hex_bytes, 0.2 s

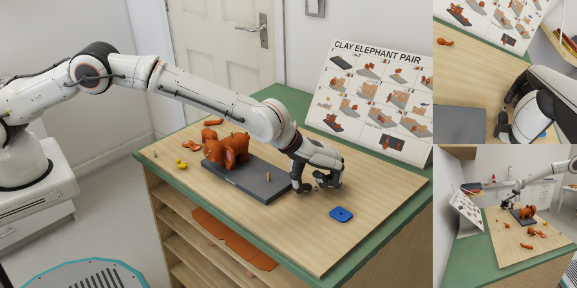R 190 714 891, 0 100 0, 97 -1 25, 10, tips 24 44 155, 25 89 157, 9 62 105, -14 57 93, -31 56 84. Base. Camera 730, -6 52 85, 99 11 0

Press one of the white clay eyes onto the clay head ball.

7FC801810800800800EDB800800800800800800800800800800800800800800800800800800
